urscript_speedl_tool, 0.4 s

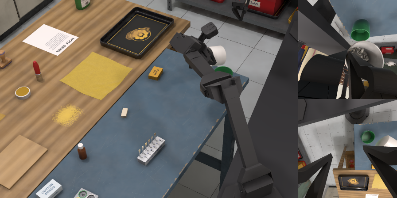R 286 1101 1530, 4 100 5, -37 6 -93, 66. L 171 1209 1384, 66 71 25, -38 2 93, 4. Camera 1377, -4 71 70, 100 6 0

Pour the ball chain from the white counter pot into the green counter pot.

speedl(in_tool([0.000, 0.000, 0.000, 0.00, 0.00, 0.00]), a=5) # right
rq_move(0) # right
speedl(in_tool([-0.038, 0.006, 0.049, 0.00, -0.20, -0.01]), a=5) # left
rq_move(255) # left
